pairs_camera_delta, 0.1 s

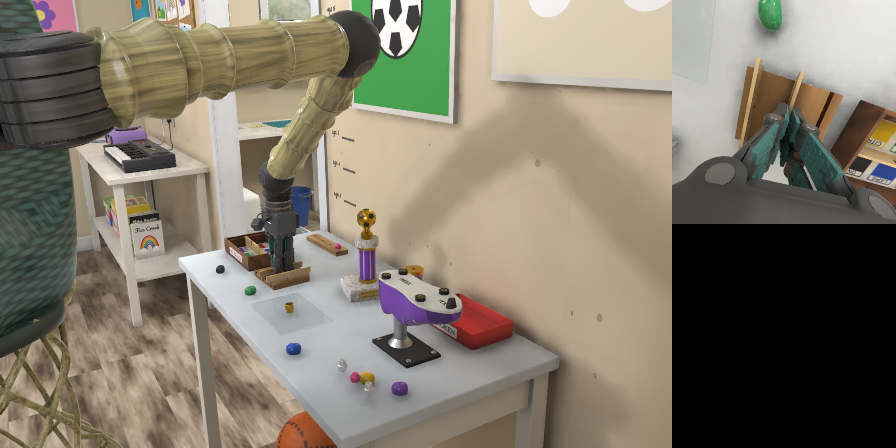R -137 104 1543, 3 96 29, -51 -23 83, 3. Base. Camera 1344, -3 -96 -29

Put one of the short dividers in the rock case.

rotation rx=+0.0 ry=+0.0 rz=-0.1 grip=-3 | base forward=+0 left=+0 turn_left=+0.0
